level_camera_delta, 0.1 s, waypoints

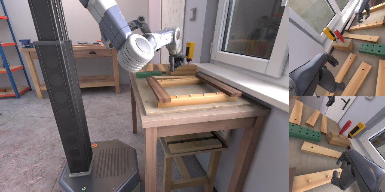R 167 210 870, 3 100 6, 46 -6 88, 10, tips 18 29 109, 18 66 112, 6 43 77, -10 40 66, -21 39 60. L 65 127 1270, 0 100 0, -89 0 45, 61, tips 15 -9 125, 23 -84 126, 6 -84 125, -10 -40 66, -22 -39 59. Base. Camera 1065, -1 39 92, 100 2 0

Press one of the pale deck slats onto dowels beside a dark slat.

R501501500500499500525t500480515i500522513m498511529r500500500l501500500 L501501500500501501501t500500500i500500500m500500500r500500500l500500500 B500500500
